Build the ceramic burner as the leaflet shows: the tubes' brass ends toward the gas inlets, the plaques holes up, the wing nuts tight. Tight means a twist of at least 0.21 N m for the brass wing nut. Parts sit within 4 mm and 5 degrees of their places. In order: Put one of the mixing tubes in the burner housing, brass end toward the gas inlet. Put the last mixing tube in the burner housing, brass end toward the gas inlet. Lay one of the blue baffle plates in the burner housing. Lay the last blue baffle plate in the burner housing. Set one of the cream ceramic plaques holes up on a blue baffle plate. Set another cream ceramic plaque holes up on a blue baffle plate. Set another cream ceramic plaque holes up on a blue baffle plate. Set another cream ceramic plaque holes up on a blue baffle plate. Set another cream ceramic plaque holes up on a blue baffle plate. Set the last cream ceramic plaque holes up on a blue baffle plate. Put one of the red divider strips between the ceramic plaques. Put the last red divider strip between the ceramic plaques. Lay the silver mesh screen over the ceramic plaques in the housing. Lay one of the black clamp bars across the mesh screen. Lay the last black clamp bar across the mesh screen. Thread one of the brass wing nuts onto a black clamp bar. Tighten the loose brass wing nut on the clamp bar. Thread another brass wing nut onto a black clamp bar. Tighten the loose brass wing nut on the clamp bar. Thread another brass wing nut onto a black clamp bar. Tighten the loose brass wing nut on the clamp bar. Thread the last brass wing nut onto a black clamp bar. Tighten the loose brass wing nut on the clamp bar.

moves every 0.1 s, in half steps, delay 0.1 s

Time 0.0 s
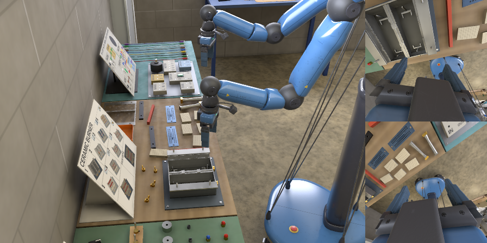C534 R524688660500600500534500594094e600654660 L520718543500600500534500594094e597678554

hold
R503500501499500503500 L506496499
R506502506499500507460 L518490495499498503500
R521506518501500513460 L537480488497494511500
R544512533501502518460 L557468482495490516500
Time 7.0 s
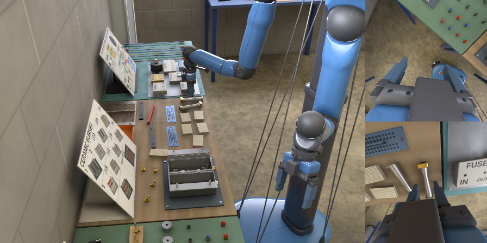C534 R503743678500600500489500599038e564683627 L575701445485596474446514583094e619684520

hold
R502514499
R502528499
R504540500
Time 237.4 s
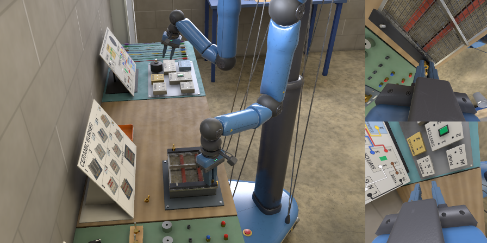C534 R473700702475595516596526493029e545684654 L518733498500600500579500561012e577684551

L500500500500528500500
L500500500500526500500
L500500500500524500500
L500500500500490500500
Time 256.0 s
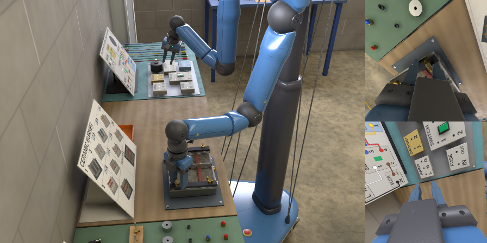C534 R473707702475595516596526493029e545691654 L490732496500600500424501566040e556686538

L494502497
hold
hold
hold
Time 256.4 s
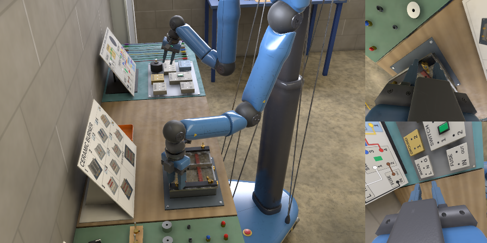C534 R473707702475595516596526493029e545691654 L488732495500600500424500565040e555686538

hold
hold
L500500500500500500460
hold
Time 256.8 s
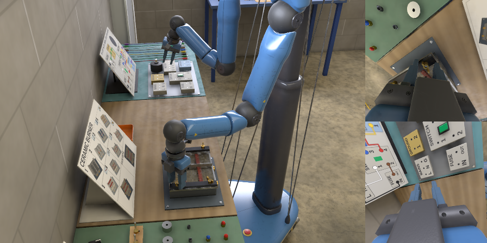C534 R473707702475595516596526493029e545691654 L488732495500600500424500565040e555686538

hold
hold
hold
hold
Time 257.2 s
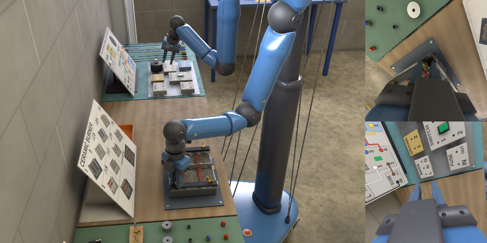C534 R473707702475595516596526493029e545691654 L488732495500600500424500565013e555686538

hold
hold
L501500502500508500500
L501500502500522500500
L501500502500538500500
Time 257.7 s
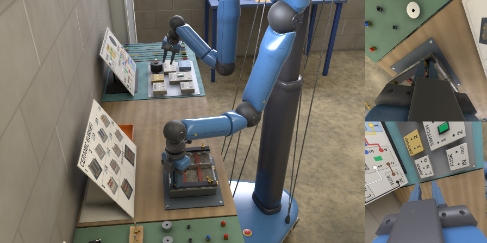C534 R473707702475595516596526493029e545691654 L488732495500600500428500569012e555686538

L501500502500552500500
L500500500500560500500
L500500500500564500500
L500500500500564500500
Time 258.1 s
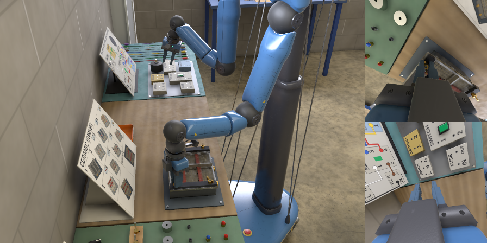C534 R473707702475595516596526493029e545691654 L488732495500600500455500589012e555686538

L500500500500564500500
L500500500500554500500
L500500500500538500500
L500500500500494500500
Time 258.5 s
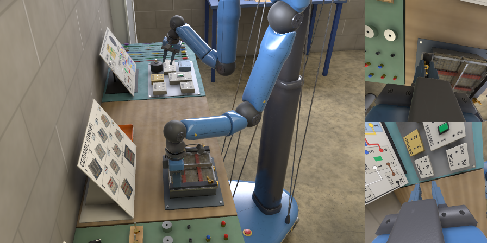C534 R473707702475595516596526493029e545691654 L488732495500600500498500600012e555686538

hold
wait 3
L500500500500498500514
hold
hold
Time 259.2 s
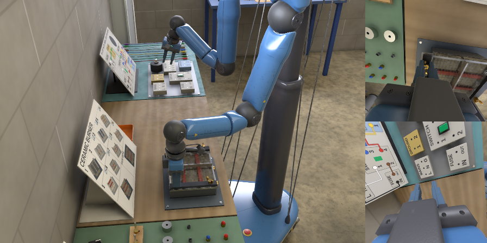C534 R473707702475595516596526493029e545691654 L488732495500600500496500600012e555686538

hold
hold
L500500500500500500500
hold
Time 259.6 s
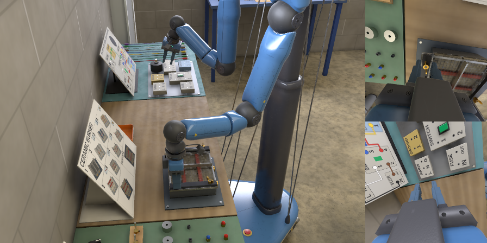C534 R473707702475595516596526493029e545691654 L488733495500600500496500600026e555686538

hold
L500486500
L503470501500500500524
L513450502497500504500
L525432504493500508500
